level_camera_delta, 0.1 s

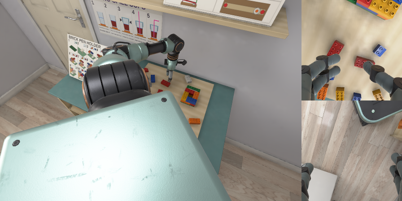R 296 844 -321, 0 100 0, 2 0 100, 126, tips 0 -75 146, 12 74 147, -12 74 147. L 118 645 625, 0 100 0, -8 0 -100, 38, tips 0 28 145, 12 -27 146, -12 -27 147. Base. Head 71 55. Camera 1588, 0 82 57, 100 0 0

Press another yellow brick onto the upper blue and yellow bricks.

R500500500i500500500m500500500 L443520515500499499501t500500500i500500500m500500500
